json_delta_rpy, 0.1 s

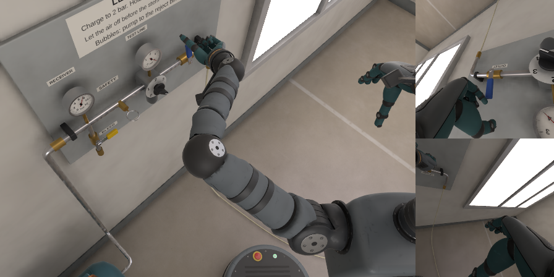R 320 23 1326, 0 0 -100, 100 0 0, 96, tips 15 -12 123, 21 106 124, 4 106 125, -13 107 122, -28 104 102. L 578 433 1225, 72 70 1, -46 46 76, 23, tips 15 -15 124, 15 -64 124, 6 -44 74, -10 -40 67, -22 -39 59. Camera -99 454 1866, 49 -9 -87, -2 -100 9

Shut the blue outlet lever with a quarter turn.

{"right": {"position": {"x": 0.3, "y": -0.8, "z": 0.2}}, "left": {"position": {"x": 0.2, "y": -0.7, "z": 0.1}, "grip": 0.38, "index": {"index_x": 0.2, "index_y": -3.0, "index_z": -0.3}}}
